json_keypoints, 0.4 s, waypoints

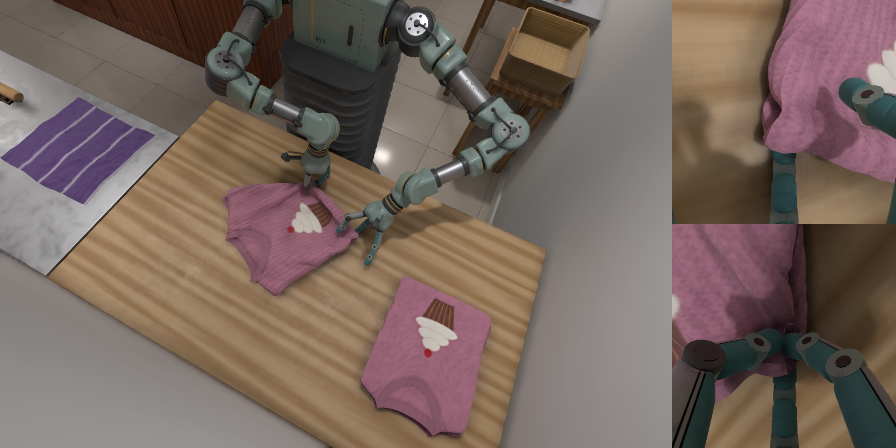R 397 90 37, 12 -7 -99, -99 -5 -12, 4, tips 0 -10 146, 2 4 147, -13 8 145. L 504 293 27, 57 -42 -71, 20 -77 61, 89, tips 0 50 146, 79 -46 142, -14 -8 147. Base. Camera 963 391 1003, -43 -15 -89, -45 89 7
{"right": {"points": [383.1, 98.5, 155.4, 409.3, 90.7, 37.9, 385.5, 89.7, 35.2], "thumb": [0.0, -9.9, 146.2], "index": [2.5, 3.8, 147.5], "middle": [-13.1, 8.3, 145.3]}, "left": {"points": [435.9, 342.9, 112.3, 514.7, 251.0, 60.2, 493.3, 335.0, -6.1], "thumb": [0.0, 50.5, 146.4], "index": [78.8, -45.8, 141.9], "middle": [-14.0, -7.8, 146.6]}, "base": [0.0, 0.0, 0.000]}

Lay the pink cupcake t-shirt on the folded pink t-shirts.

{"right": {"points": [383.2, 98.4, 155.4, 418.7, 91.2, 39.0, 376.1, 89.2, 34.0], "thumb": [0.0, 13.3, 131.3], "index": [-26.8, -15.0, 120.2], "middle": [12.7, -7.5, 125.7]}, "left": {"points": [431.8, 330.0, 112.2, 510.6, 238.0, 60.2, 489.2, 322.1, -6.2], "thumb": [0.0, 50.7, 146.4], "index": [78.8, -45.6, 142.3], "middle": [-13.7, -7.8, 146.6]}, "base": [-0.2, 0.0, 0.000]}
